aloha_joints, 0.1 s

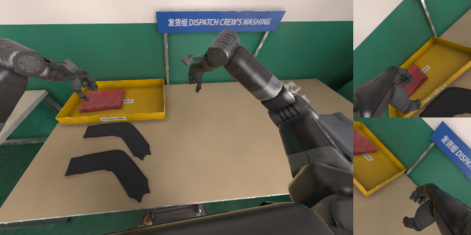R joints 74 37 -51 104 54 -92 41, 543 -159 222, 0 0 -100, 99 17 0, 49, tips 15 15 125, 21 79 126, 4 79 126, -13 80 122, -28 82 109. L joints 67 53 -40 100 62 -86 23, 544 301 223, 0 0 -100, -98 18 0, 50, tips 15 -15 124, 21 -79 125, 4 -79 125, -12 -80 122, -28 -82 110. Torso joints 272. Base. Head -8 48. Camera 99 -9 556, 62 -9 -78, -14 -99 1
[1.170, 0.925, -0.701, 1.750, 1.083, -1.503, 0.405, 0.52, 0.015, -0.015, 0.124, 0.021, -0.079, 0.125, 0.004, -0.079, 0.125, -0.012, -0.080, 0.122, -0.028, -0.082, 0.110, 1.292, 0.654, -0.890, 1.810, 0.935, -1.611, 0.718, 0.51, 0.015, 0.015, 0.125, 0.021, 0.079, 0.126, 0.004, 0.079, 0.126, -0.013, 0.080, 0.122, -0.028, 0.082, 0.109, 0.272, 0.000, 0.000, 0.000, -0.139, 0.837]

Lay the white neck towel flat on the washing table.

[1.170, 0.925, -0.701, 1.750, 1.083, -1.503, 0.406, 0.52, 0.015, -0.015, 0.124, 0.021, -0.080, 0.125, 0.004, -0.080, 0.125, -0.012, -0.080, 0.122, -0.028, -0.082, 0.110, 1.293, 0.654, -0.890, 1.811, 0.935, -1.611, 0.718, 0.51, 0.015, 0.015, 0.125, 0.021, 0.079, 0.126, 0.004, 0.079, 0.126, -0.013, 0.079, 0.122, -0.028, 0.082, 0.109, 0.272, -0.002, -0.059, -0.008, -0.138, 0.836]
